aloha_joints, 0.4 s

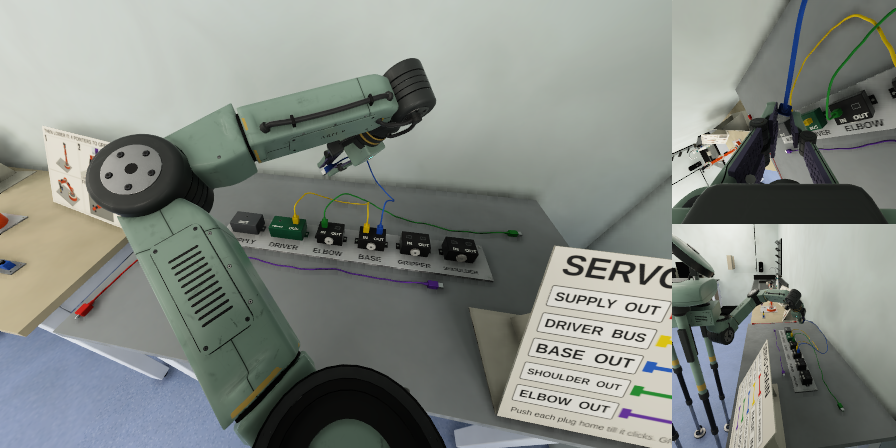R joints -55 113 72 112 -78 -112 -12, 729 84 213, 38 54 -75, -48 -57 -66, 16. Torso joints 618. Base. Camera 237 10 501, 71 9 -70, 12 -99 0
[-0.966, 1.974, 1.257, 1.948, -1.368, -1.961, -0.212, 0.13, 0.618, 0.000, 0.000, 0.000]

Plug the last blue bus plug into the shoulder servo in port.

[-0.848, 2.018, 1.210, 1.994, -1.561, -1.958, -0.646, 0.05, 0.619, 0.000, 0.000, 0.000]
